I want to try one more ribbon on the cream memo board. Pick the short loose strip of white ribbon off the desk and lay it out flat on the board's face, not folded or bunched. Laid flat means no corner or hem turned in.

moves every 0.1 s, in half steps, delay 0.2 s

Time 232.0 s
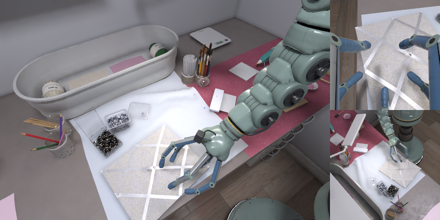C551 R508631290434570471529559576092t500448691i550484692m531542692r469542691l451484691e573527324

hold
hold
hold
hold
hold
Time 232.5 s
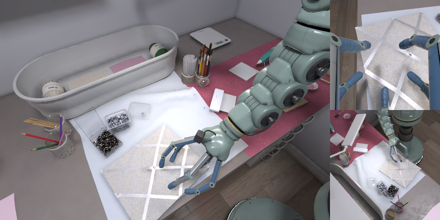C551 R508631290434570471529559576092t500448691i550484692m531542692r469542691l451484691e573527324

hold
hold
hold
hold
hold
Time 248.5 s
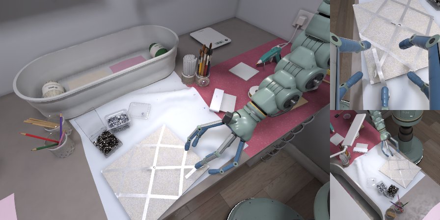C551 R528634305434569470527559576091t500448691i550484692m531542692r470541691l451484691e590528337

R487502515501492498500
R486502517500490500500
R482500519502490501500r499502501
R480500520502490501500
R482500519502490501500r498503501
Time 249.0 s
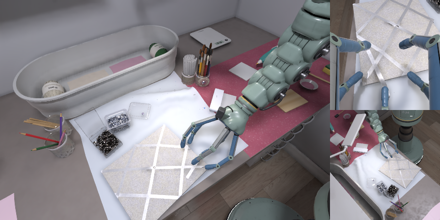C551 R524634309437570465521559578091t500448691i550484692m531542692r470541691l451484691e582527339

R482502519500490500500
R483502520500492500500r498503500
R484502515502492501500
R488500511500492503500
R488500511r497504500
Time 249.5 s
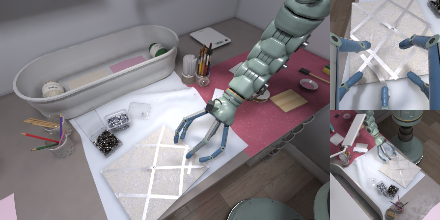C551 R520634313441570459514559580091t500448691i550484692m531542692r470541692l451484691e576527341

R495500506500498500500
R499496502
R500492500
R500488500
R502484501r501498500
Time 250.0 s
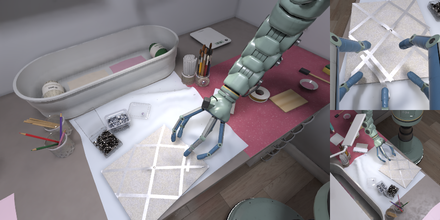C551 R518633315442570458512559580094t500448691i550484692m531542692r468544692l451484691e575527342

R505480504
R509480508500504500500
R515482513500508500500r501499500
R518486516500508500500
R520492514499508502500
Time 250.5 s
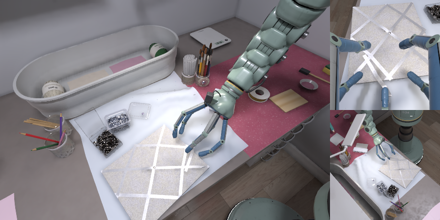C551 R520628317440570460515558580092t500448691i550484692m531542692r469543692l451484691e578522342

R513496509
hold
hold
hold
hold
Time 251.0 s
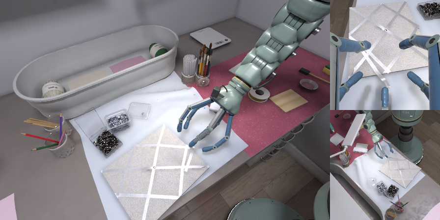C551 R523627319439569462517559579092t500448691i550484692m531542692r469543692l451484691e582521343

hold
hold
hold
hold
hold
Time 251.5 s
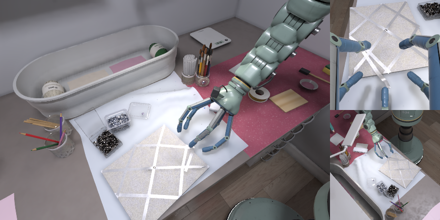C551 R523627319439569462517559579092t500448691i550484692m531542692r469543692l451484691e582521344

hold
hold
hold
hold
hold
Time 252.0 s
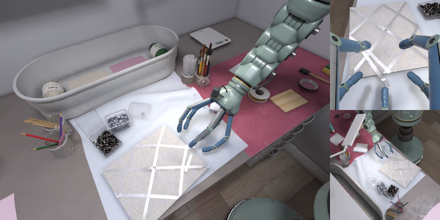C551 R523627319439569462517559579092t500448691i550484692m531542692r469543692l451484691e582521344

hold
hold
hold
hold
hold
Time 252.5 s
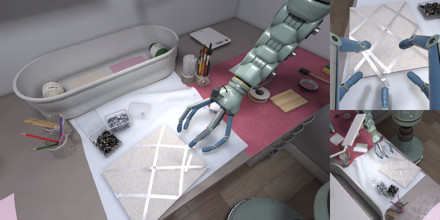C551 R523627319439569462517559579092t500448691i550484692m531542692r469543692l451484691e582521343

hold
hold
hold
hold
hold
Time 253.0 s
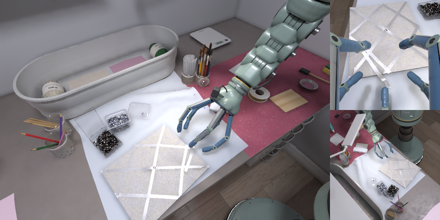C551 R523627319439569462517559579092t500448691i550484692m531542692r469543692l451484691e582521344

hold
hold
hold
hold
hold
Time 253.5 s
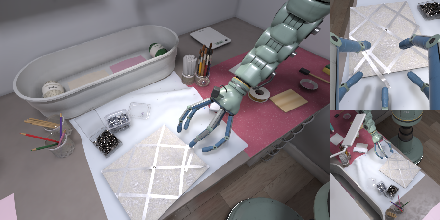C551 R523627319439569462517559579092t500448691i550484692m531542692r469543692l451484691e582521343

hold
hold
hold
hold
hold
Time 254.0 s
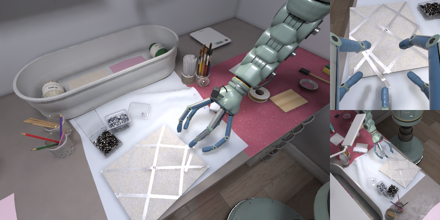C551 R523627319439569462517559579092t500448691i550484692m531542692r469543692l451484691e582521343

hold
hold
hold
hold
hold
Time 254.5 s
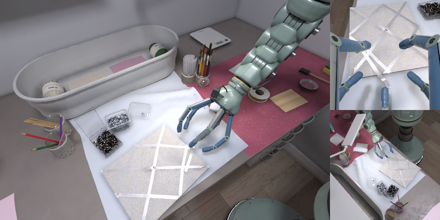C551 R523627319439569462517559579092t500448691i550484692m531542692r469543692l451484691e582521343

hold
hold
hold
hold
hold
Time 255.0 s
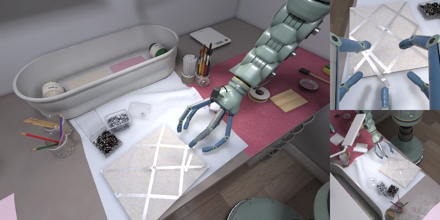C551 R523627319439569462517559579092t500448691i550484692m531542692r469543692l451484691e582521343

hold
R493498484
R482496466501500498500
R473496448
R467498440501500498500
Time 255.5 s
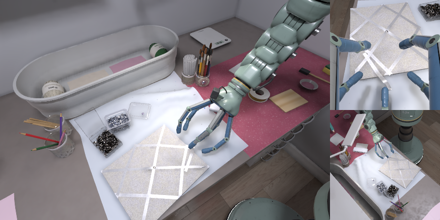C551 R521626315439569462517559579092t500448691i550484692m531542692r469543692l451484691e580520342

R463502432
R460504429501500496500
R465510439
R472514450
R480516465501500498500
